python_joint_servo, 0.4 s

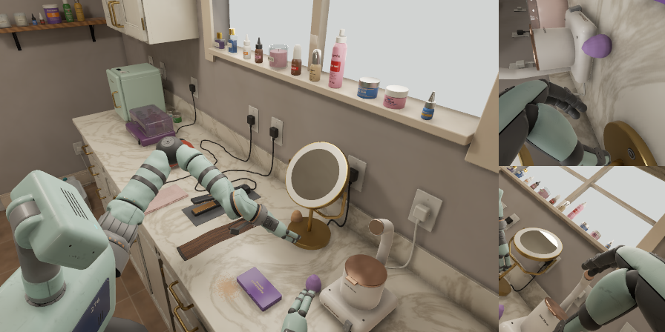R joints 115 59 -94 97 -128 -20 -115, 570 45 227, 22 73 -64, 18 62 77, 81, tips 13 -10 103, 18 89 104, 3 90 105. L joints -23 115 31 121 61 -51 36, 527 418 97, 38 59 -71, -84 54 -1, 53, tips 13 -6 105, 18 -72 105, 4 -72 105. Torso joints 169. Camera 538 -352 809, -14 84 -52, 99 16 -1
right.servo_j([2.010, 1.031, -1.648, 1.692, -2.233, -0.347, -2.012])
right.gripper.move(0.081)
right.move_thumb(0.013, -0.010, 0.103)
right.move_index(0.018, 0.089, 0.104)
right.move_middle(0.003, 0.090, 0.105)
left.servo_j([-0.406, 2.002, 0.536, 2.114, 1.065, -0.898, 0.620])
left.gripper.move(0.053)
left.move_thumb(0.013, -0.006, 0.105)
left.move_index(0.018, -0.072, 0.105)
left.move_middle(0.004, -0.072, 0.105)
torso.move(0.169)

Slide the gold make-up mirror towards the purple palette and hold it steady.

left.servo_j([-0.537, 2.062, 0.488, 2.030, 0.573, -0.856, 0.822])
left.move_index(0.018, -0.072, 0.106)
